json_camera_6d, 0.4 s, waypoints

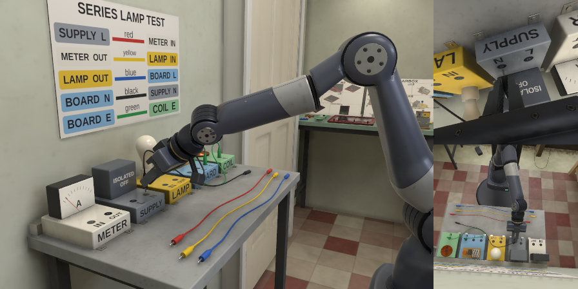R -168 87 862, -66 58 48, -45 21 -87, 11. Base. Camera 356, 0 -98 -22
{"arm": {"position": [-0.168, 0.087, 0.862], "rotation": [0.603, 0.788, -0.123, -0.448, 0.206, -0.870], "gripper": 0.011}, "base": [0.000, 0.000, 0.000]}

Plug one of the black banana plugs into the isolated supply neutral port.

{"arm": {"position": [-0.168, 0.098, 0.864], "rotation": [0.603, 0.788, -0.125, -0.448, 0.205, -0.870], "gripper": 0.000}, "base": [0.000, 0.000, 0.000]}
